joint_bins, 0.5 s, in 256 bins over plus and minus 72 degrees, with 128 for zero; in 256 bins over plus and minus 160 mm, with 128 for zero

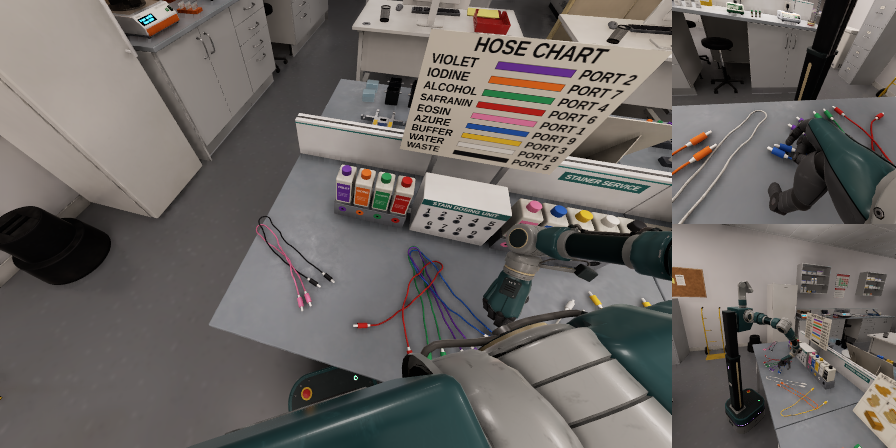R joints -12 91 -40 92 111 -77 -119, 134 -478 868, -39 -22 -89, -47 88 -1, 40, tips 15 9 117, 15 85 117, 6 44 74, -10 40 66, -21 39 60. Torso joints 804. Base. Head -15 56. Camera 120 -25 1513, 54 -14 -83, -26 -97 0

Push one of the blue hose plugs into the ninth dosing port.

123 124 122 122 125 136 122 107 128 128 128 128 128 128 128 128 128 128 128 128 128 128 128 128 128 128 128 128 128
